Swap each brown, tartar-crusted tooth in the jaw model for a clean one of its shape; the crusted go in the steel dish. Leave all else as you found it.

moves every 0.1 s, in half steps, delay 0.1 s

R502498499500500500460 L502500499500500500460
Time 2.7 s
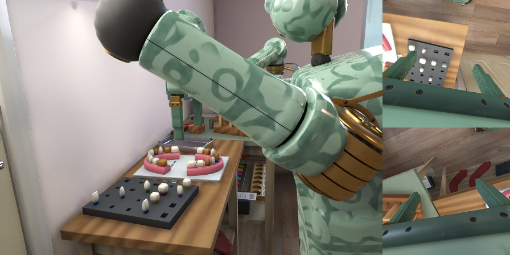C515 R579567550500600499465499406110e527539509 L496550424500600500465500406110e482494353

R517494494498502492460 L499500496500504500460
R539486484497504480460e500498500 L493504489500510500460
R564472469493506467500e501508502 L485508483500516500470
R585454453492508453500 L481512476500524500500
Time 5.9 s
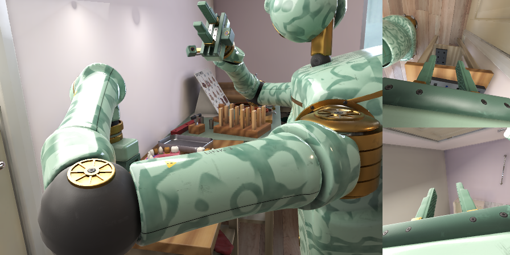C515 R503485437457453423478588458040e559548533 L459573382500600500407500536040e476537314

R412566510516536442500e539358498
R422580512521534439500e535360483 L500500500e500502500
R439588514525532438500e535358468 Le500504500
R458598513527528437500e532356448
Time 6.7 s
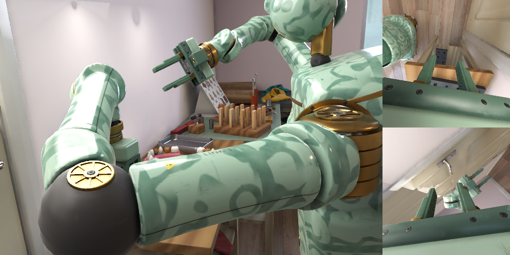C515 R480526441423541451552584489040e573486517 L459573382500600500406500535040e476537314

R520586515529510451500e481464457
R535596514532506446500e457502486
R549606514534504440500e439522497
R562606515537500437500e431528495
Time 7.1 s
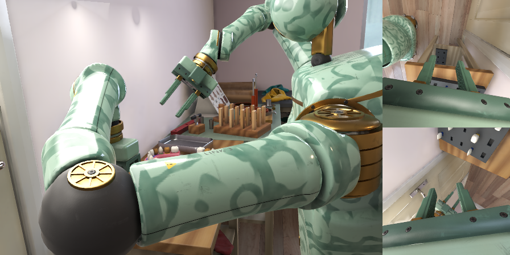C515 R487547445445577469581559503040e566484512 L459573382500600500406500535040e476537314

R568602515537496437500e425530488
R570590515536494439500e424532485
R566578516532492446500e431524474
R553560513524492457500
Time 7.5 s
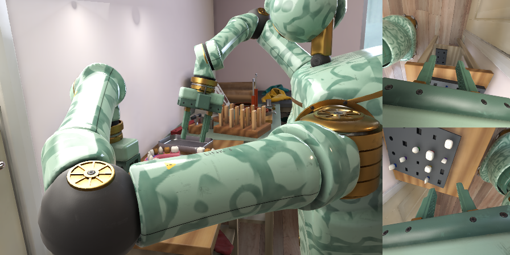C515 R501567449485598492597517518040e550490509 L459573382500600500406500535040e476537314

R539542508517494469500
R523522502510496483500
R508508500
hold
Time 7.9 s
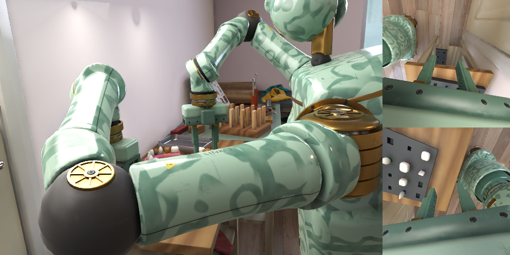C515 R507573450500600500598500522040e545490505 L459573382500600500406500535040e476537314

hold
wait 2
B500498500
B502491502
B504481504
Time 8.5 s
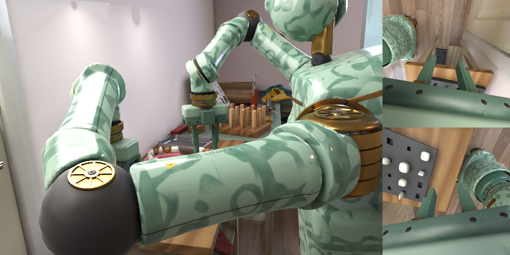C515 R507573450500600500598500522040e545491506 L460573383500600500406500535040e477537315

B506470506
B507460508
B509451510
B510444511
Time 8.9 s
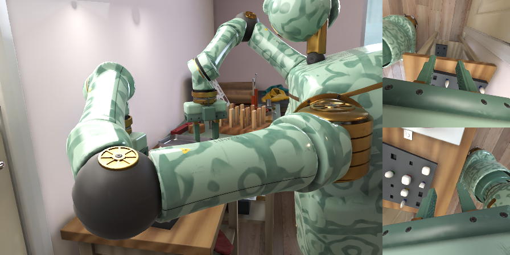C515 R508573465500600500597500524040e546490522 L463573396500600500406500533040e481537329

B511439512
B512436513
B513435513
B513435513
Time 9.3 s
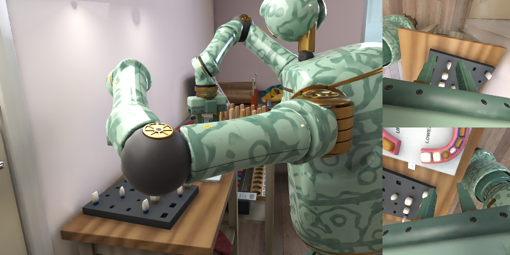C515 R510573489500600500596500528040e545490547 L468573419500600500404500529040e489537352

B512438512
B511442512
B509448510
B508455509
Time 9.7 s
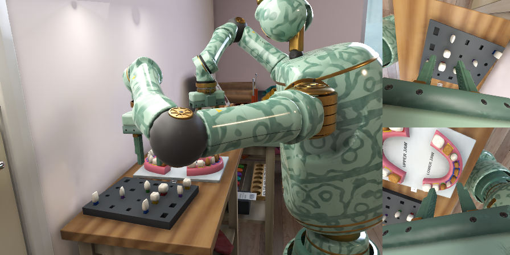C515 R511573512500600499595500531040e544491571 L471573440500600500403500526040e495537374

B507464507
B505475505
B502486503
hold
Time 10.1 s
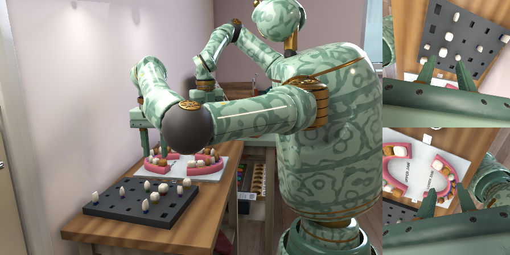C515 R512573523500600499595500532040e544491582 L473573450500600500403500524040e497537384

hold
hold
hold
hold
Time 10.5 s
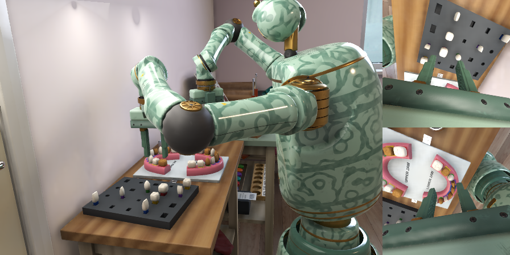C515 R512573522500600500595500533040e544491582 L473573450500600500403500524040e497537384

hold
hold
R500506500500490500496 L512504507
R501514502500480500500 L524512514500502500500
R502524501500472500500 L535520522500504500500
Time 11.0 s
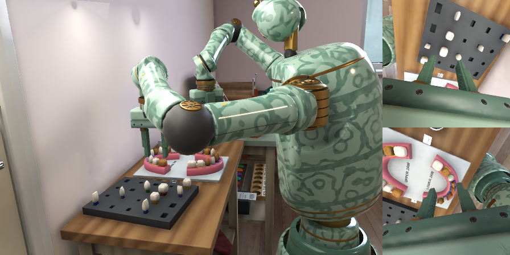C515 R512574522500600500593500537036e543492582 L474574451500600500403500525040e497538384

R501530502500466500500 L544526528500504500500
R501534502500462500500 L552530532500506500500
R501536504500462500500 L552534534500506500500
R501536504500462500500 L549536531500506500500
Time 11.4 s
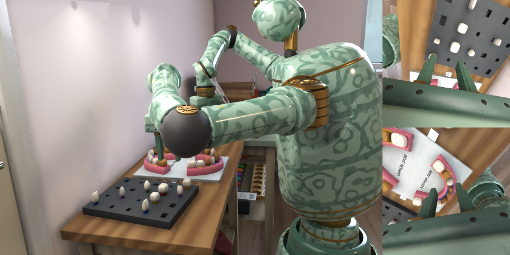C515 R511581523500600500580500560036e538500585 L484580457500600500404500528040e495541388

R501532502500464500500 L542538526
R500526500501470502500 L530534519502504499500
R502518499501476502500 L517528510
R502508501500486500500 L507514504
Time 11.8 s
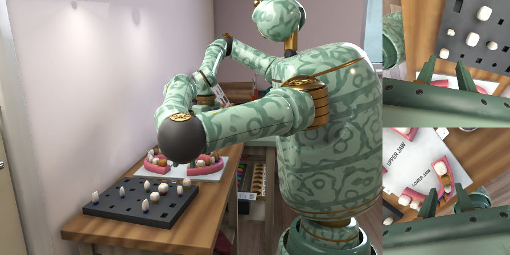C515 R511587523500600500563500578036e535506586 L491588462500600500405500531040e494546391

L504504501
hold
hold
hold
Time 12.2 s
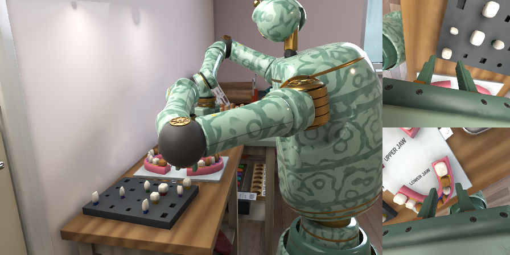C515 R511588523500600500560500580036e535506587 L492589462500600500405500531040e494546391

hold
L500498500
R502498499
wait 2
R499514498 L500514500498504501500
R498530499e488514495 L500530500498506501500
R498538499e486516493 L500538500
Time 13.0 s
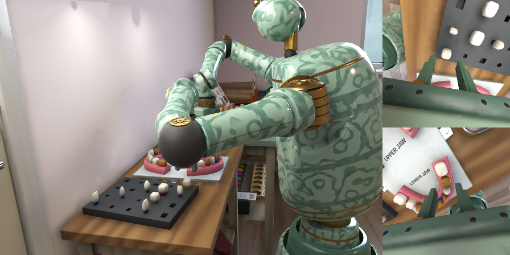C515 R511590523500600500560500580036e534508586 L492591462500600499406500533040e494548391

R499538498 L502536499500502500500
R502534499 L502532499
R502530501 L502528499e506528500
R500516500 L502516499
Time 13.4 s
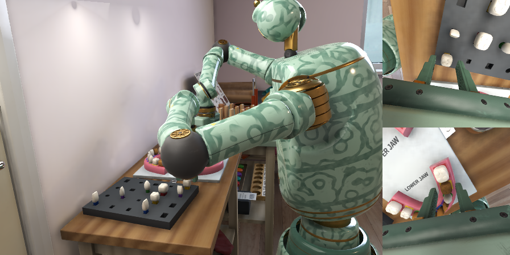C515 R511598523500600500560500580036e532512585 L492599462500600499406500534040e495554391

hold
R502498499
R502498499500500500464 L500498500500500500460
hold
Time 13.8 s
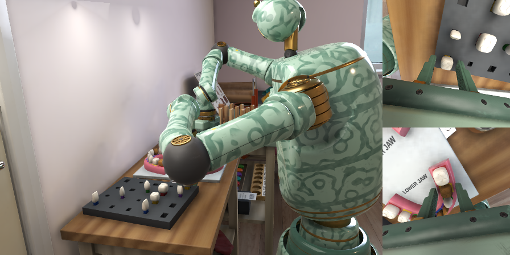C515 R511599523500600500560500580036e531513585 L492601462500600499406500534040e495555391

hold
hold
L502498499
R500488500 L502488499500502500500
R502478499 L500478500500504500500
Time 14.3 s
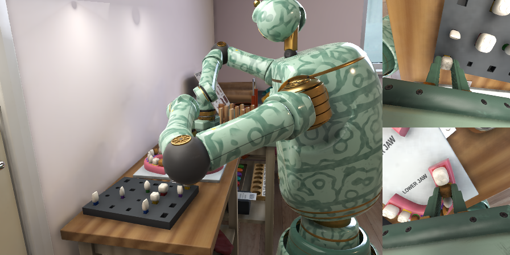C515 R511599523500600500560500580021e531513585 L492600462500600499406500534021e495555391

R502462499 L500466500
R502450499 L502456499
R500440500 L503450497
R501440502 L502448501500498500500
